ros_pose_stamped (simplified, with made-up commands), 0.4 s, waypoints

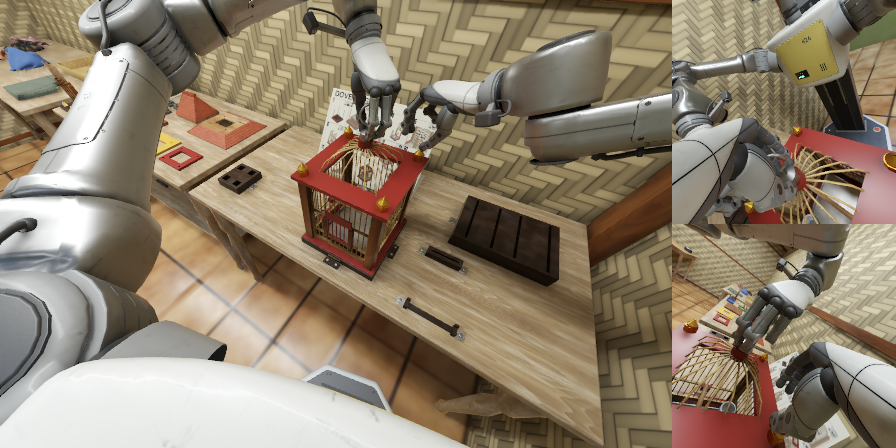R 617 -1 332, 22 26 -94, 61 72 34, 33, tips 14 26 134, 26 75 135, 7 75 135, -11 44 71. L 579 102 349, 0 -1 -100, 72 70 -1, 18, tips 16 -33 134, 26 -69 136, 6 -65 136, -12 -47 60. Base. Camera 130 24 583, 61 20 -77, 31 -95 0
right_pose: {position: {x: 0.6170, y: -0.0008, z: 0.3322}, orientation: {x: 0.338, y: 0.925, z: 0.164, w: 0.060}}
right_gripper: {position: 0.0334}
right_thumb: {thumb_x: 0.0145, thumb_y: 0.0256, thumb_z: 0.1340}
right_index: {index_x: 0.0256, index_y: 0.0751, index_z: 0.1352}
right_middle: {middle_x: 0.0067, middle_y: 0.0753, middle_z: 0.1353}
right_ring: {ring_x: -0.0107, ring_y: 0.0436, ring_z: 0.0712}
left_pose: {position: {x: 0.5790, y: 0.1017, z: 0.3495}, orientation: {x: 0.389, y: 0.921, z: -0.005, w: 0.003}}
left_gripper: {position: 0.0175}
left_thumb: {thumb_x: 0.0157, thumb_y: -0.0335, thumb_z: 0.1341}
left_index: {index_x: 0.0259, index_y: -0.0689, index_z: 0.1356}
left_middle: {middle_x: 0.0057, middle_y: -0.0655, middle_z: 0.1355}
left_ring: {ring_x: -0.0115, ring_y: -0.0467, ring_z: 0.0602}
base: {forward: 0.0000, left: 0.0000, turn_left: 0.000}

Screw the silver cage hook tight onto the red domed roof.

right_pose: {position: {x: 0.6167, y: -0.0007, z: 0.3324}, orientation: {x: 0.338, y: 0.925, z: 0.164, w: 0.060}}
right_gripper: {position: 0.0335}
right_thumb: {thumb_x: 0.0145, thumb_y: 0.0257, thumb_z: 0.1340}
right_index: {index_x: 0.0256, index_y: 0.0756, index_z: 0.1352}
right_middle: {middle_x: 0.0072, middle_y: 0.0760, middle_z: 0.1353}
right_ring: {ring_x: -0.0107, ring_y: 0.0440, ring_z: 0.0709}
left_pose: {position: {x: 0.5785, y: 0.1022, z: 0.3494}, orientation: {x: 0.390, y: 0.921, z: -0.005, w: 0.002}}
left_gripper: {position: 0.0315}
left_thumb: {thumb_x: 0.0145, thumb_y: -0.0259, thumb_z: 0.1337}
left_index: {index_x: 0.0257, index_y: -0.0772, index_z: 0.1352}
left_middle: {middle_x: 0.0061, middle_y: -0.0764, middle_z: 0.1350}
left_ring: {ring_x: -0.0115, ring_y: -0.0452, ring_z: 0.0632}
base: {forward: 0.0001, left: 0.0000, turn_left: 0.000}
